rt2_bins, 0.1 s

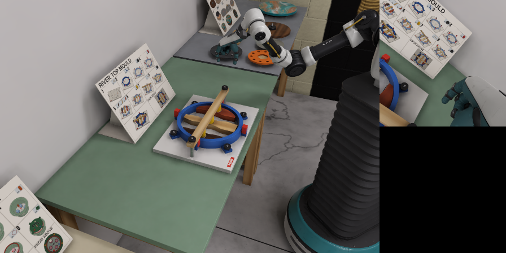R 519 -468 252, 0 1 -100, 66 -75 -1, 40, tips 15 9 124, 15 84 126, 7 44 74, -10 40 66, -22 39 59. Base. Camera 1298 706 970, -35 -70 -61, -89 46 -1

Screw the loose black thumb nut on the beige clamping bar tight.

1 128 128 128 128 128 128 149 128 128 128 128 128 128 128 128 128 128 128 128 128 128 128 128 128 128
